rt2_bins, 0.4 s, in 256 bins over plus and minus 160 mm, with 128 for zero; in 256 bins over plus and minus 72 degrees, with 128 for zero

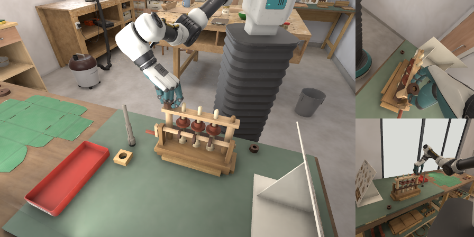R 505 -465 233, 0 0 -100, 39 92 0, 28, tips 15 27 124, 24 69 125, 6 70 125, -10 40 65, -21 39 59. Base. Camera 1037 -431 607, -76 0 -65, -1 100 1

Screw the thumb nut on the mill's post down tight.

0 128 128 128 127 128 115 226 129 139 123 128 122 126 128 121 125 128 128 126 129 129 126 128 128 128
